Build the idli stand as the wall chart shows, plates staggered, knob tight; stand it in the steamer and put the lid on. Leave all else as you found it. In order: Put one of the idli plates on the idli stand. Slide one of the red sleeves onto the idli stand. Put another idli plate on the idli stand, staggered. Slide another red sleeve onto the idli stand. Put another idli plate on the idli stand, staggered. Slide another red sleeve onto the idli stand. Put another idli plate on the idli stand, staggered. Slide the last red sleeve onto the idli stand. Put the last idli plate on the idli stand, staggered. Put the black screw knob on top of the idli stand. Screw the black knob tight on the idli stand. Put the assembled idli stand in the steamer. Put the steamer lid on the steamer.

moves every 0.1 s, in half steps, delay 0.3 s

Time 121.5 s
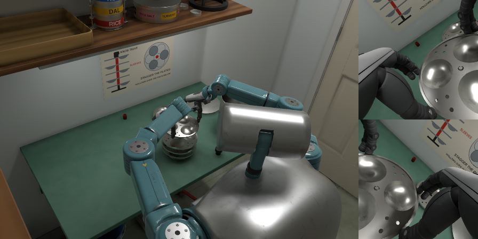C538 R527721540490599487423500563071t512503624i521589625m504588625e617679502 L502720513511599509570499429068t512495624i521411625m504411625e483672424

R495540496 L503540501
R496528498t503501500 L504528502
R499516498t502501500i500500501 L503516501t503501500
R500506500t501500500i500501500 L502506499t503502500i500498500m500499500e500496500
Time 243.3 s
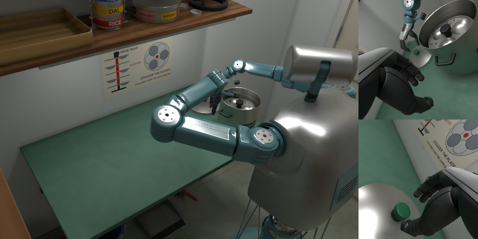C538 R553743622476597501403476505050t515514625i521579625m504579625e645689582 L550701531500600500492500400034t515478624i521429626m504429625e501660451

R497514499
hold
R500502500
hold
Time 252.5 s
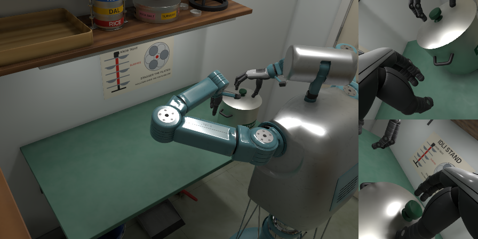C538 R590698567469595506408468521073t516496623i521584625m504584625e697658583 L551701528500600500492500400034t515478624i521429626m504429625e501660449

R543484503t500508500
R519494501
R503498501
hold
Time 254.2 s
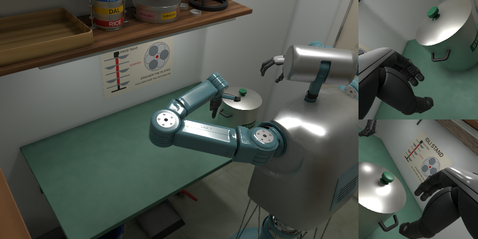C538 R623687583468595506408467521059t516510624i521584625m504584625e729669561 L550701525500600500492500400034t515478624i521429626m504429625e500661445

hold
R500500500
hold
hold
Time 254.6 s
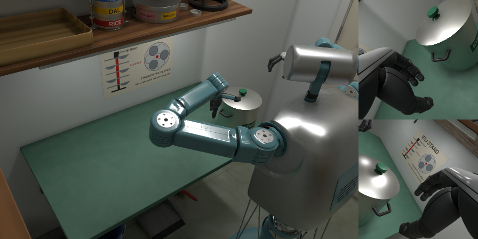C538 R629685588468595506408468521059t516510624i521584625m504584625e731670559 L550701525500600500492500400034t515478624i521429626m504429625e500661445

hold
hold
hold
hold
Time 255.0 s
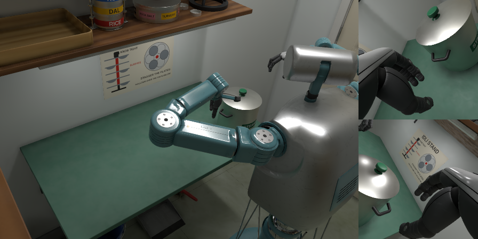C538 R629685588468595506408468521059t516510624i521584625m504584625e731670559 L550701525500600500492500400034t515478624i521429626m504429625e500661445

hold
hold
hold
hold
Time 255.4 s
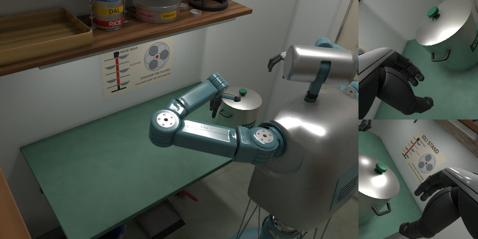C538 R629685588468595506408468521059t516510624i521584625m504584625e731670559 L550701525500600500492500400034t515478624i521429626m504429625e500661445

done
